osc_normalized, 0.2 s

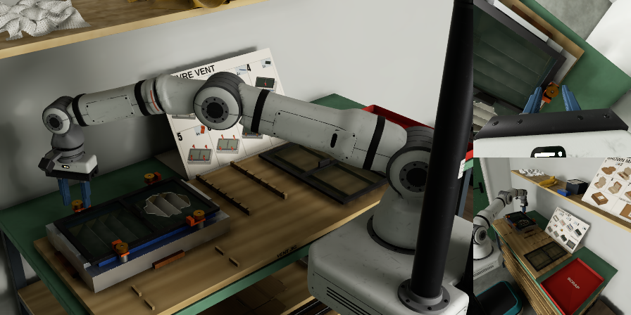R 693 417 103, 1 0 -100, 82 57 1, 40. Camera -490 947 886, 66 -58 -48, -66 -75 -1

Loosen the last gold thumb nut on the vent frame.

[-0.001, 0.000, 0.003, 0.000, 0.000, -0.013, 0.27]
